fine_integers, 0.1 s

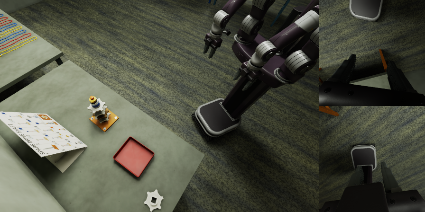R 390 -149 355, 0 0 -100, 12 -99 0, 42. L 353 130 353, 1 0 -100, 0 100 0, 71. Base. Camera 1029 439 1001, -24 -46 -85, -91 41 4
39014,-14908,35476,-31316,-1849,67,4212,35277,12963,35265,-19,31322,39,7099,0,0,0

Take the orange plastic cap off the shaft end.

39091,-14838,35454,-31321,-1849,80,4212,35356,13033,35228,-19,31331,29,7099,5424,-3225,447
